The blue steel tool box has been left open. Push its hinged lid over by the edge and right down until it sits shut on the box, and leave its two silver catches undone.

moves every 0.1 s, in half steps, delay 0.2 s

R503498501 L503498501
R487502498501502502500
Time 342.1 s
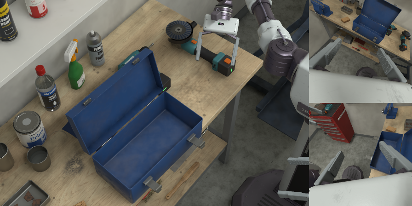C555 R540819513482556419402497520104e582824607 L584833415421552533539501592104e686823364

R463506490505506504500
R434510483509512504500
R410516476512516505500
R395518470514518506500
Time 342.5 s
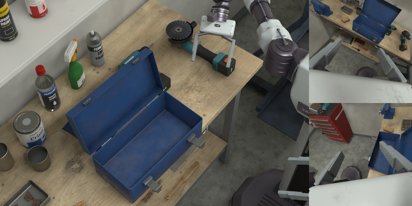C555 R534820511478557421403495523104e580822607 L584833415421552533539501592104e686823364

R391516470515520508500
R391514470515520510500
R392514472515520510500
R392514472514520509500e425452449
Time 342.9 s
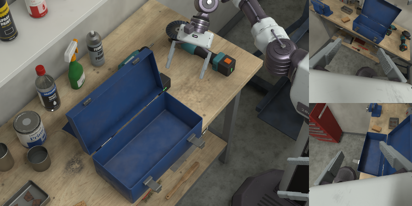C555 R509824504465565432407487536104e559808600 L584833415421552533539500592104e686823364

R392512472514520509500e427456444
R399512472514518509500e421476438
R409510474512516510500
R415510477512516510500
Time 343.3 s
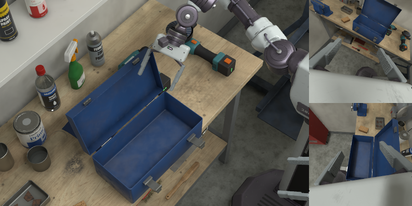C555 R488827499455569443413479545104e547801591 L584833415421552533539501592104e686823364

R420510482511516508500e456472448
R423510483510516506500e474448452
R418510483511516508500e480434445
R410512480512516510500e477432431
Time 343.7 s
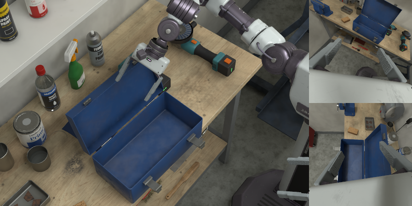C555 R469831494446571455419472552104e534798579 L584833415421552533539501592104e686823364

R402516478512516510500
R397520478512518510500
R406520482512516510500
R431516489509512509500
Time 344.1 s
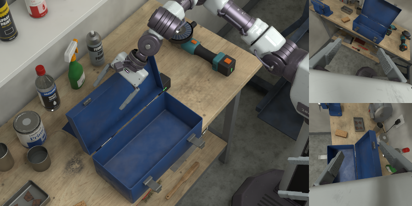C555 R446835490437572470429462559104e528781561 L584833415421552533539501592104e687823364

R458508493506508506500
R483498498
hold
hold
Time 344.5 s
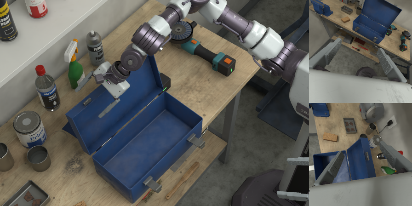C555 R435838488433571479434456561104e524778550 L584833415421552533539500592104e687823364

hold
hold
hold
R504496500
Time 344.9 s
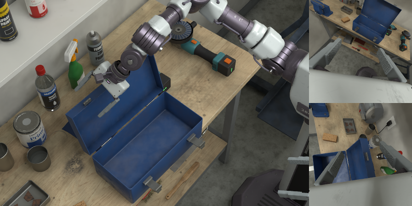C555 R435838489433571478434456561104e524778550 L584833415421552533539501592104e687823364

hold
hold
R505496502
hold
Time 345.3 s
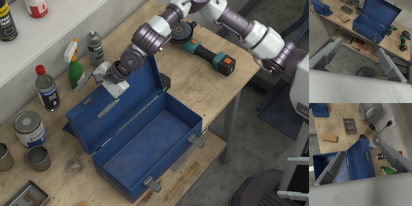C555 R435838488433571478434456561104e524778550 L584833415421552533539500592104e687823364

hold
R498514505
R493534513
R485554519
R481566524
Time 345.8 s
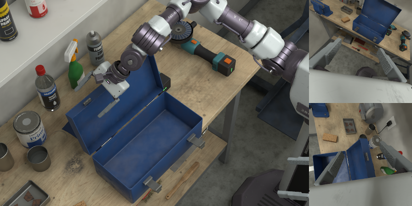C555 R435840489433571478434456561104e523780551 L584833415421552533539500592104e687823364

R481570524
R484566520
R494550510
R510532497
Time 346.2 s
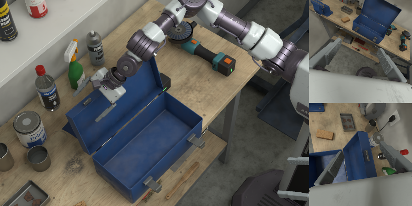C555 R430854493433571478434456561104e520788553 L584833415421552533539501592104e687823364

R528512480
R542494468
R552480456
R561476449
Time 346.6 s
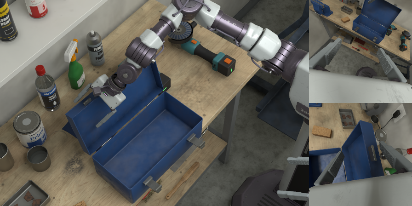C555 R431861493433571478434456561104e519790553 L584833415421552533539501592104e687823364

R568480441e502470465
R574486435500500496500e500468454
R577502432500498496500
R572520434504496498500
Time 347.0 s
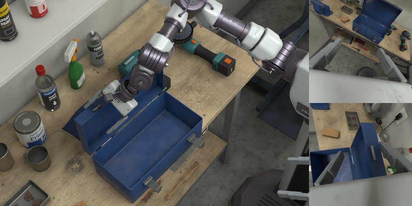C555 R442856483432570479435455561104e520784548 L584833415421552533539501592104e687823364

R565542440506494499500
R557558445507492501500
R550572453507490501500
R542578459507490501500
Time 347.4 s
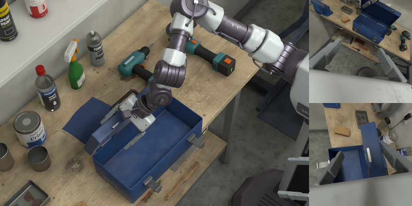C555 R457861468433572479433455559104e519778535 L584833415421552533539500592104e686823364

R533574469505492502500
R525566480504494500500
R518556488
R512546496500500500500
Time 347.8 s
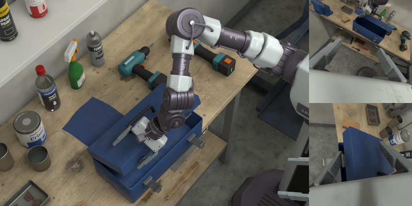C555 R466879458434572479430451551104e515783516 L584833415421552533539500592104e687823364

R508536498498502501500
R509526500496504500500
R508518498495504498500
R508512498496504497500
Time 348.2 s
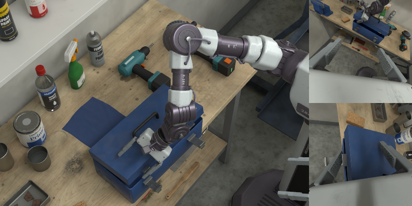C555 R469889456434572479430451552104e513789511 L584833415421552533539500592104e687823364

R504506500497504499500
R504504500
R504504500498502501500
R506506499497502499500
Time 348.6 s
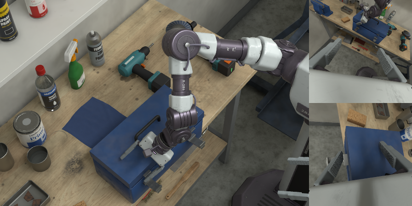C555 R470893455435573479431453555104e513790509 L584833415421552533539500592104e687823364

R507508501497502499500
R509512500497502499500
R506508499497502499500
hold
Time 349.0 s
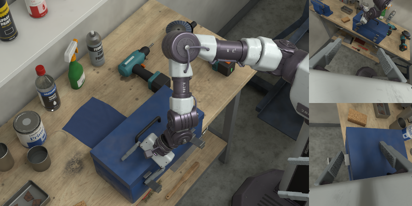C555 R471894455434572479431454557104e512791508 L584833415421552533539500592104e687823364

hold
R516490491
R529472482497500495500
R535444481493500490500
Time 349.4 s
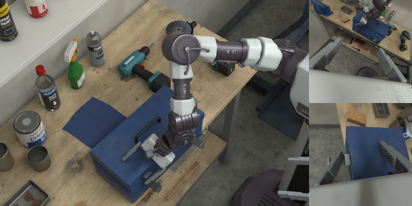C555 R471895455433571479433454558104e512792506 L584833415421552533539501592104e687823364

R538426491488500486500e511456546
R537418501488500486500e512456560
R532422508490500490500
R524440510494500494500
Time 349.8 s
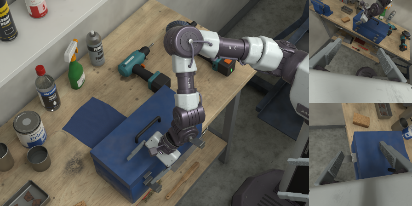C555 R478885451438574475430461560104e515785510 L584833415421551533539500592104e687823364

R517458507
R510478502
hold
hold
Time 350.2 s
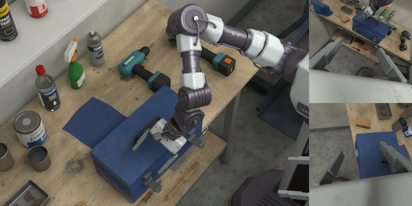C555 R483871453442576472428468561104e518776519 L584833415421552533539501592104e687823364

hold
hold
hold
R502498504
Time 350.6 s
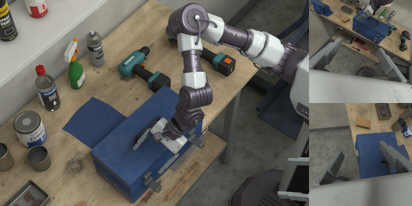C555 R483871453442576472428468561104e518776519 L584833415421552533539500592104e687823364

hold
hold
hold
hold
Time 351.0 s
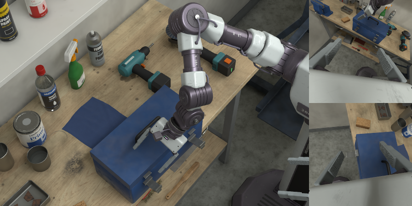C555 R483871453442576472428468561104e518776520 L584833415421552533539501592104e687823364

hold
hold
hold
hold
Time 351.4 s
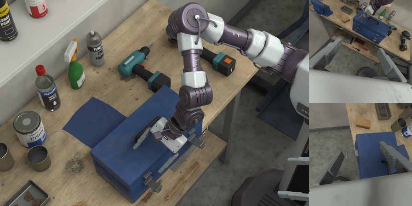C555 R483871453442576472428468561104e518776520 L584833415421552533539500592104e687823364

hold
hold
hold
hold
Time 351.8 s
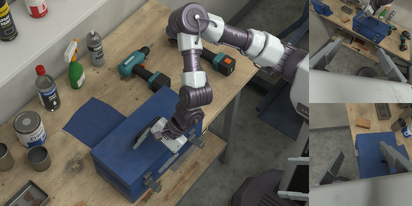C555 R483871453442576472428468561104e518776520 L584833415421552533539500592104e687823364

done
